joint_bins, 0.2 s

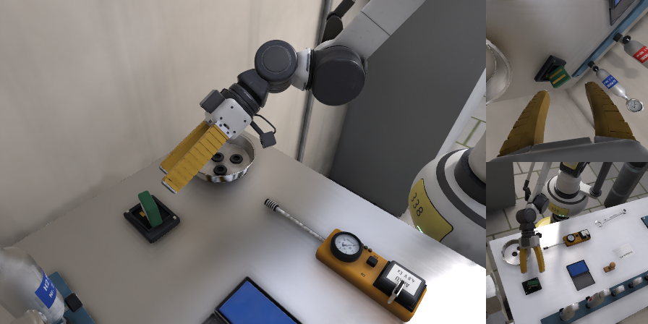R joints 8 32 147 48 51 -27, 695 55 97, 71 48 -52, -23 85 47, 74. Torso joints 109. Camera 591 448 492, -4 -73 -68, -100 4 2

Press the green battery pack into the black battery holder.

124 123 118 105 133 125 169 128
